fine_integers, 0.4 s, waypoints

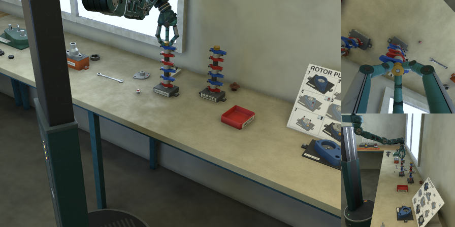R 504 375 277, 0 0 -100, -55 84 0, 23, tips 0 -20 152, 16 9 152, -17 10 151. Base. Camera -299 -1302 1037, 38 76 -53, 90 -43 2
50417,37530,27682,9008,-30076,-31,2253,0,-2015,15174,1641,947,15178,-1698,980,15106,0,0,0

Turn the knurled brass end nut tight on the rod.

50400,37358,27857,8705,-30179,-37,2285,0,-2143,15193,1750,952,15191,-1809,986,15118,1,0,-3
